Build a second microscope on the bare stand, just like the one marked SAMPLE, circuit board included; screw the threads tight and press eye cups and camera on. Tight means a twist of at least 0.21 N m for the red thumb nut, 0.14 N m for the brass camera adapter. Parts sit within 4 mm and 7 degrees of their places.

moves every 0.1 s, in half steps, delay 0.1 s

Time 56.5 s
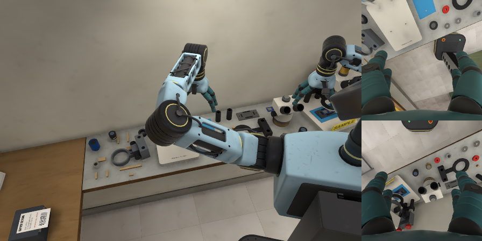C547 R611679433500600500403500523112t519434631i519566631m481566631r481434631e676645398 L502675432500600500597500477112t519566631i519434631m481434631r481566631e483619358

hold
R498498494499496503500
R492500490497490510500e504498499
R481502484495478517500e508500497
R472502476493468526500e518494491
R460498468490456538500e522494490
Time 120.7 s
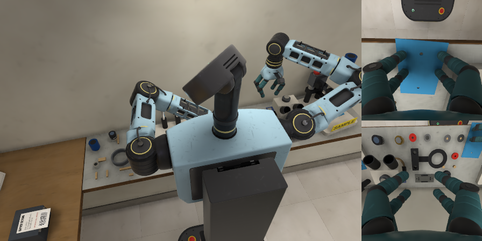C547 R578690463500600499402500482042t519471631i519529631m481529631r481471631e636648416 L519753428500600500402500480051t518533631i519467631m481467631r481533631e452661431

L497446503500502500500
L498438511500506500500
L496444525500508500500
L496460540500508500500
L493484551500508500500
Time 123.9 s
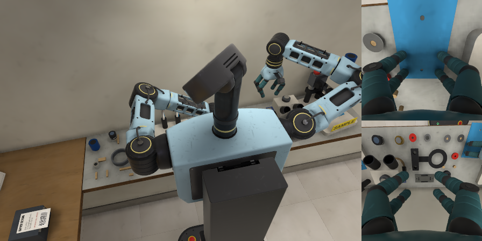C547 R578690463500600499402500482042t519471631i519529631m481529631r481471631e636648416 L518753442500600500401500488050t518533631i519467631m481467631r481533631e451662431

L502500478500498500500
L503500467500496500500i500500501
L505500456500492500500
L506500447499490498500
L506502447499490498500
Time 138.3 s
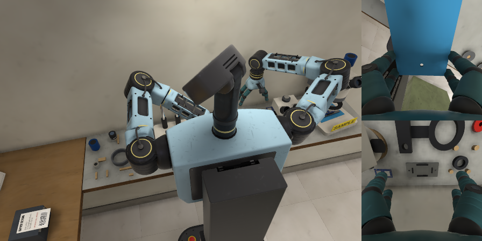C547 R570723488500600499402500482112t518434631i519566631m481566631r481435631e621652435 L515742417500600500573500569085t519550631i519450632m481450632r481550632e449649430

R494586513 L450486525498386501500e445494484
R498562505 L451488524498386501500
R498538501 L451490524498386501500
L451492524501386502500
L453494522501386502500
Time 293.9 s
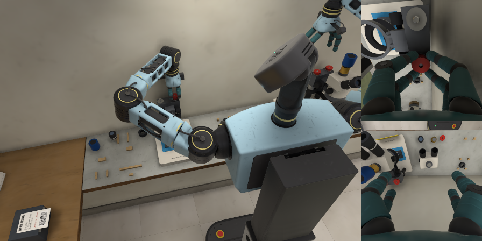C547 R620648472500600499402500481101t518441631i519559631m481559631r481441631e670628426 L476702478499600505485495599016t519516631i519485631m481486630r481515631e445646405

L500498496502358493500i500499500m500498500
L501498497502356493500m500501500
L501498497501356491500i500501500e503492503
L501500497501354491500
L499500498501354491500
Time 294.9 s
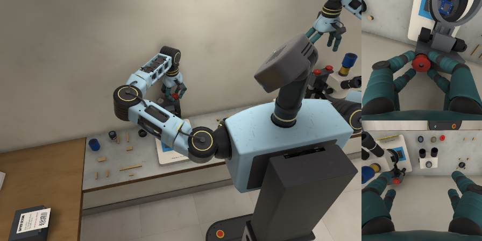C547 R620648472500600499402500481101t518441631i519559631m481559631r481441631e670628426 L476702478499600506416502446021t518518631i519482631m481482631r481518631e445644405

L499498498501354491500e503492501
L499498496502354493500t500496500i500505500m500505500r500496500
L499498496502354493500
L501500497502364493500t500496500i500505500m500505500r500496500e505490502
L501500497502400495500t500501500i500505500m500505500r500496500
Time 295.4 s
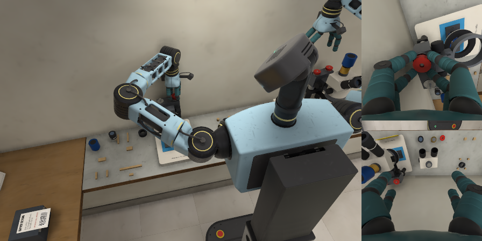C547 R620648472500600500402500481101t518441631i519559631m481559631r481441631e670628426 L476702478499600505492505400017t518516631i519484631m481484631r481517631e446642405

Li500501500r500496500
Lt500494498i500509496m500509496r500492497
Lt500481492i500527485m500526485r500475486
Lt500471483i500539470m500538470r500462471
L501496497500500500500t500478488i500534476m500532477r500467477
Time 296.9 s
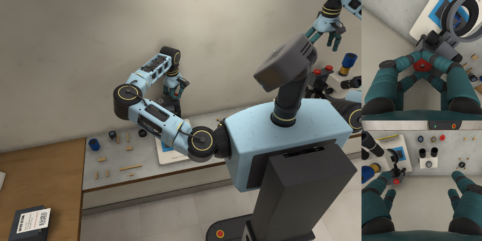C547 R620648472500600499402500481101t518441631i519559631m481559631r481441631e670628426 L477702478500600505426503432000t520506628i519493629m481497628r481505628e445643405

L500494494499646509500t498493497i500515493m500511494r500488494
L498494494501646508500t498494498i500512495m500508496r500490496e501502504
L499494496501646508500t499497499i500509496m500505497r500494497
L499496496501646508500t499498499i500506497m500502498r500496498
L499496496501646508500t499499500i500505498m500501499r500498499
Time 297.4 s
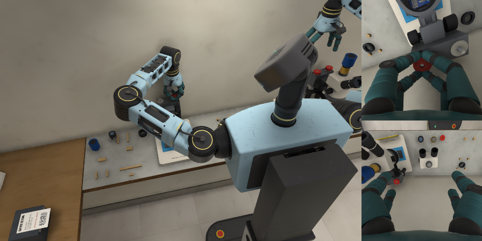C547 R620648472500600499402500481101t518441631i519559631m481559631r481441631e670628426 L477702478500600504404498527000t520507629i519492630m481496629r481506629e445644405

L499496496500646506500t498500500i500503499m500499500r500499500e501504504
L499496496500644506500t499501500i500502499m500498500r500501500
L497496497500644506500t499504501i500498500m500494501r500504501
Lt499508501i500493501m500489501r500509501
L497498499501510502500t499509501i500492501m500488502r500510501
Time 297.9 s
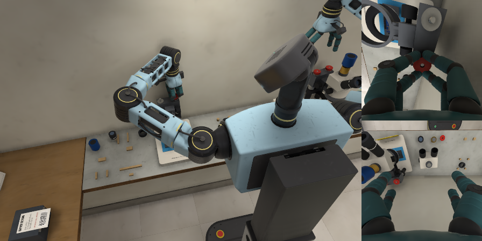C547 R620648472500600499402500481101t518441631i519559631m481559631r481441631e670628426 L477702477500600505473496596003t520509630i519490630m481494630r481508630e445646405

L499498498501428497500t499508501i500492501m500489502r500509501e503492501
L499500498502378495500i500496500m500492501r500505500
L501500497502360493500t500501500m500497500r500501500
L501500497502356493500m500501500
L501498497501356491500e503492503
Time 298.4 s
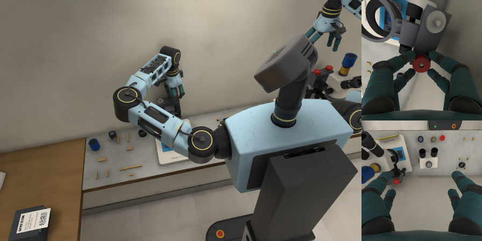C547 R620648472500600499402500481101t518441631i519559631m481559631r481441631e670628426 L476702478499600505451495587022t519519631i519482631m481480632r481519631e445645405

L501498497502356493500
L501498497502356493500
L501500497502354493500e503494501
L499500498501354491500
L499498498501354491500e505488502
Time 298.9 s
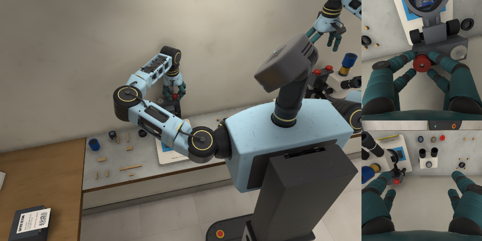C547 R620648472500600500402500481101t518441631i519559631m481559631r481441631e670628426 L477702477499600505400499494021t519519631i519482631m481482631r481518631e445644405

L499498498501356491500
L499498496502356493500
L499498496502356493500
L499498496502354493500e503492501
L501498497502354493500t500495500i500505500m500506500r500495500
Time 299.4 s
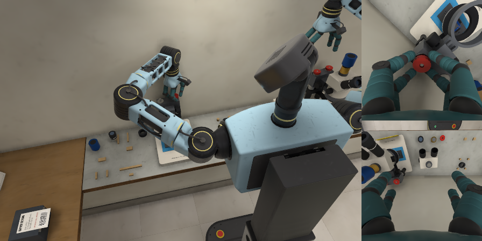C547 R620648472500600499402500481101t518441631i519559631m481559631r481441631e670628426 L476702477499600505452504412021t519519631i519482631m481482631r481518631e445643405

L501498497502356493500
Lt500495500i500505500m500506500r500495500
L501500497501490497500m500502499r500498500e503496503
L499500498499572503500t500491497i500513495m500514494r500488495
L499500498500622504500t500482491i500526486m500528485r500474486
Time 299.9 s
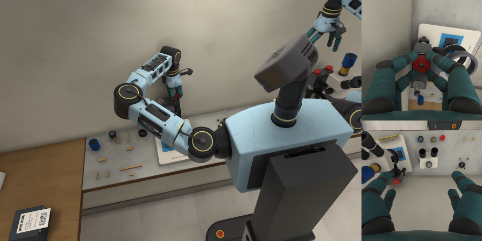C547 R620648472500600500402500481101t518441631i519559631m481559631r481441631e670628426 L477702477499600505530505405011t519513631i519486631m481487632r481513631e446642405

L501498497498640507500t500480489i500531481m500532480r500469481
L501498497500644506500t499484492i500526485m500526484r500475485e499508503
L500496496501646508500t499489495i500521488m500521488r500478488
L500496496501646508500t498492496i500518490m500516490r500481490
L500496496499646509500t498494497i500516492m500513492r500484492e501504504
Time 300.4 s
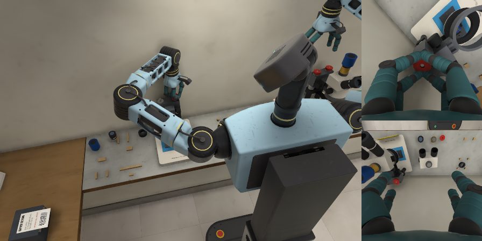C547 R620648473500600499402500481101t518441631i519559631m481559631r481441631e670628426 L476702478500600505450504413000t520504628i519493629m481497628r481507629e445643405

L500496496499644509500t498496499i500512495m500510495r500487495
L500496496499644509500t498498499i500509496m500507496r500490495
L499498496499646509500t499498500i500507497m500505497r500492497e501504504
L499498496498646507500t499499500i500505498m500503498r500494497
L499498496498646507500t499500500i500503499m500502499r500496498
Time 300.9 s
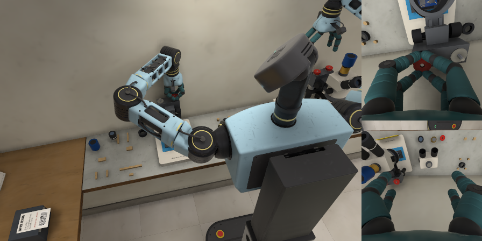C547 R620648472500600499402500481101t518441631i519559631m481559631r481441631e670628426 L477702478499600505400499507000t520506629i519492629m481494630r481508630e445645405

L499498496500644506500t499501501i500502500m500501500r500498499e501502504
L499498496500644506500t499502501i500501500m500499500
L499498498501644508500t499502501i500501500m500499500r500499500
L499500498501646508500t499506501i500497500m500495500r500503500
L499500498501598504500t499509501i500492501m500490501r500508501
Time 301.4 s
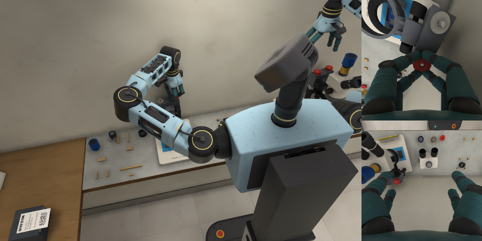C547 R620648472500600500402500481101t518441631i519559631m481559631r481441631e670628426 L477702477499600504454496589000t520507630i519491630m481493630r481509630e445645405

L499500498500512500500t499509501i500492501m500489502r500509501e499500498
L499500496500428496500t499507501i500492501m500490502r500508501
L499498496502378495500m500492501r500504500e503490501
L501498497502360493500t500501500i500498500m500497500
L501498497502356493500m500500499
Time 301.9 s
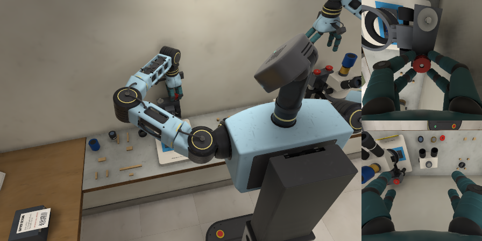C547 R620648472500600499402500481101t518441631i519559631m481559631r481441631e670628426 L476702477499600505469495595020t519518631i519482631m481483631r481518631e445646405

L501500497502354493500i500501500m500502500e503494501
L499500498502354493500
L499498498502354493500e506488504
L501498497501356491500
L501498497501356491500
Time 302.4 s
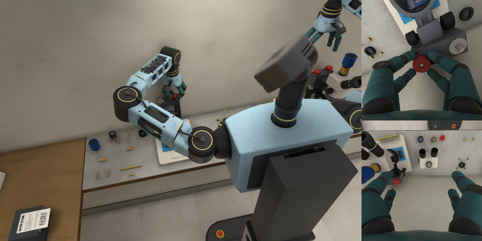C547 R620648472500600499402500481101t518441631i519559631m481559631r481441631e670628426 L476702477499600505401498514020t519518631i519482631m481482631r481518631e445645405

L501498497501356491500e503494503
L499500498502356493500
L499500498502356493500
L499500498502354493500e505488502
L501498497501354491500
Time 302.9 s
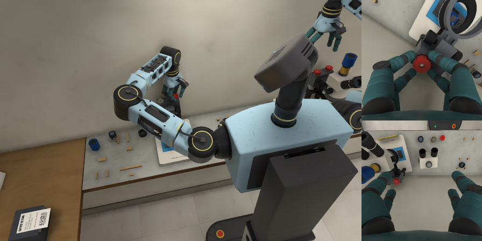C547 R620648472500600500402500481101t518441631i519559631m481559631r481441631e670628426 L477702478499600505435503424020t519518631i519482631m481482631r481518631e445643405

L499498498501354491500t500495500i500505500m500506500r500495500
L500498496502356493500
L499498496502380493500t500495500i500505500m500506500r500495500
L499498498501422497500t500498500i500502500m500502500e503494501
Lt500488495i500519492m500519491r500481492
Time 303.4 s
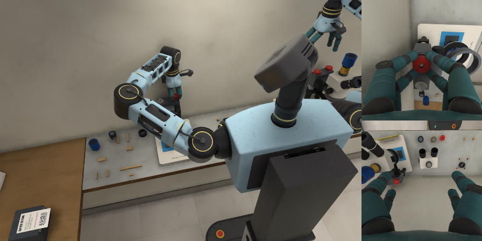C547 R620648472500600499402500481101t518441631i519559631m481559631r481441631e670628426 L477702477499600505529505404011t519513631i519486631m481487632r481514631e446642405

Lt500478487i500533479m500534478r500467479
Lt500481489i500530481m500529481r500470481
Lt499489495i500519489m500519489r500482490
L502494495t498491496i500516491m500515492r500486493
Lt498492497i500515492m500513493r500487494
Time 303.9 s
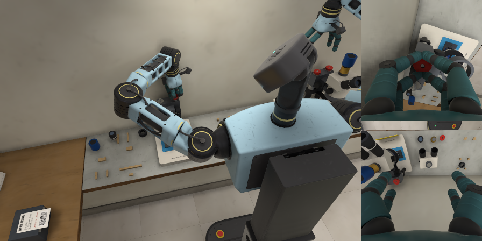C547 R620648472500600499402500481101t518441631i519559631m481559631r481441631e670628426 L476703478499600505544505411000t520506628i519493629m481496628r481505628e446641405

L502494495500526500500t498493497i500514493m500512494r500489494
L504494494501568502500t499492497i500515493m500513493r500487494
L504494494500610504500e501502502
L504494494500634506500t499492496i500516492m500514493
L504494494499644509500t498494498i500514494m500511495r500489495
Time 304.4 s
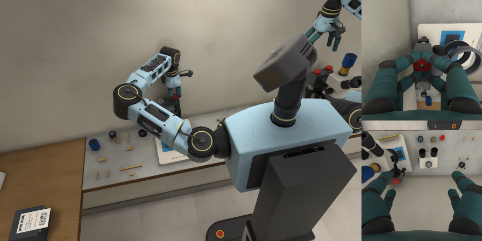C547 R620648472500600499402500481101t518441631i519559631m481559631r481441631e670628426 L476702478500600505508505400000t520506629i519492630m481495629r481506629e445642404

L504494494499646509500t498496499i500510496m500507497r500493497
L504494494499646509500t498498500i500508497m500504498r500495498e502504506
L504494494499646509500t499499500i500506498m500502499r500497499
L502496495499646509500t499500500i500504499m500501499r500498499
L502496493499646509500t499501500i500503499m500500499r500499499e502504506
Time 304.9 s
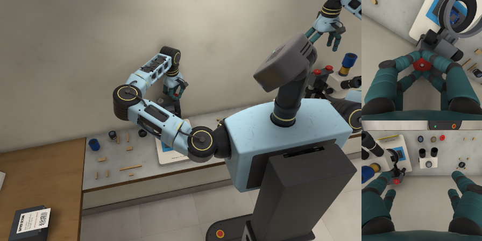C547 R620648472500600499402500481101t518441631i519559631m481559631r481441631e670628426 L477702478500600505426503432000t520507630i519491630m481494630r481507630e445643404

L502496493499646509500i500502499r500499499
L502496493499646509500t499501501m500499500
L500496494501646508500i500501500r500499500e499508503
L500496494500646506500m500498501r500499500
L499498496501646508500t499501500r500499500e501502504
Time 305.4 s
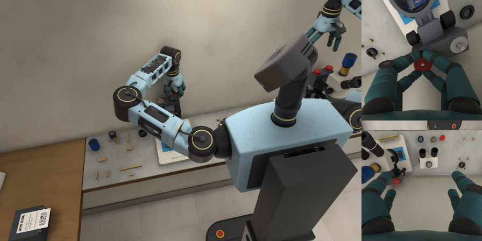C547 R620648472500600499402500481101t518441631i519559631m481559631r481441631e670628426 L477702477500600505407498537002t520508631i519491631m481493630r481510631e445645404

L499498496499646509500
L499498498499646509500t499502500i500499500m500498500r500499499
L499498498499646509500t499505500i500496500m500494500r500503499
L499498498500598504500t499508500i500493500m500491501r500506500e501502502
L501498497500510500500t499508500i500493500m500491501r500507500
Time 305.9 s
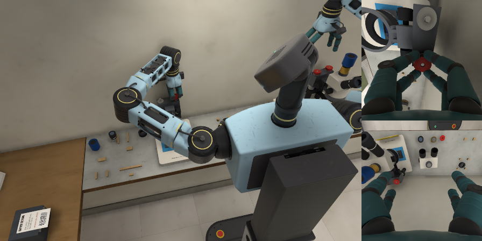C547 R620648472500600499402500481101t518441631i519559631m481559631r481441631e670628426 L477702477499600505482495598007t520512631i519488631m481490630r481512631e445646405

L501498497501428497500t499506500i500494500m500492501r500506500
L501500497502378495500i500497500m500496500e503494501
L501500497502360493500t500501500r500501500
L501500497501356491500
L499498498501356491500t500499500e503492501
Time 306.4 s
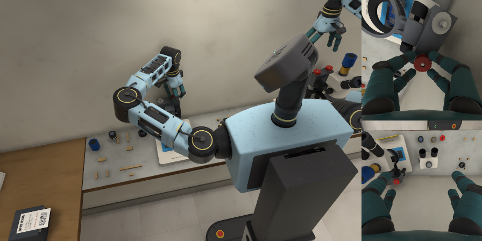C547 R620648472500600499402500481101t518441631i519559631m481559631r481441631e670628426 L477702477499600505435495576021t519519631i519482631m481482631r481518631e445645405

L499498498502356493500
L499498498502354493500
L501500497502354493500e503494503
L501500497501354491500
L499500498501356491500e506488504
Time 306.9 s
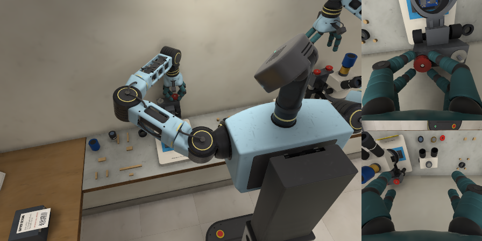C547 R620648472500600500402500481101t518441631i519559631m481559631r481441631e670628426 L477702477499600506401500484020t519518631i519482631m481481631r481518631e445644404

L499498498501356491500
L499498498501356491500
L500498496501356491500
L500498496502354493500e503492501
L499498496502354493500t500496500i500505500m500504500r500495500
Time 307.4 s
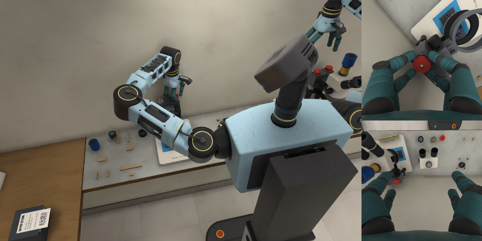C547 R620648472500600499402500481101t518441631i519559631m481559631r481441631e670628426 L477702477500600505461505408020t519518631i519482631m481481631r481518631e445643404

L499498498502354493500
L499500498500404494500t500496500m500504500r500495500
L501500497499490498500t500496500i500504500m500499500r500496500e503496503
L501500497499574503500t500498499i500505498m500505498r500495498
L501498497500622506500t500489495i500519491m500520491r500481491
